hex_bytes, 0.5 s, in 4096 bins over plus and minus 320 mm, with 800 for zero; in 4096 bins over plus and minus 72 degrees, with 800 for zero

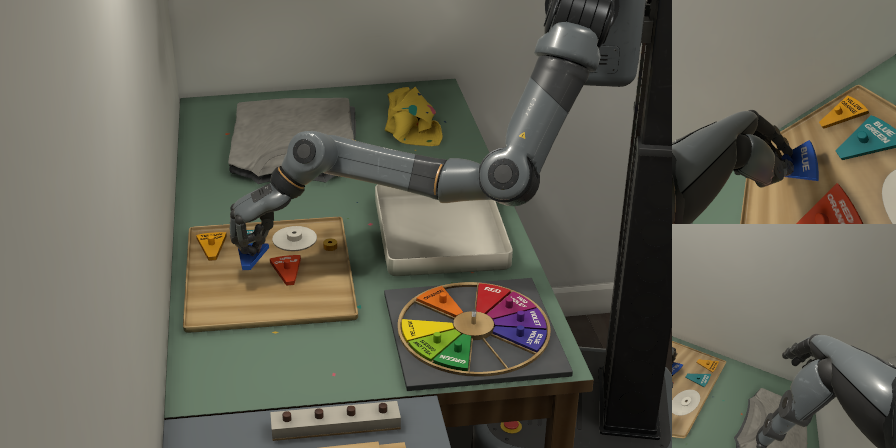R -93 701 2015, 0 100 0, -98 0 18, 96, tips 17 -13 122, 29 106 123, 6 107 125, -18 107 121. L -192 1113 1743, -7 100 -2, 97 7 23, 0, tips 16 -40 123, 25 -62 125, 6 -49 123, -13 -40 63. Base. Camera 1189, -2 52 85, 100 3 0

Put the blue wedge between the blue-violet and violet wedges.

80080080080080080000080080080080080080080080080080080080070695C7627FE84AB7CFFF8057F07FC8008068008008127F78007FC7E6800800800
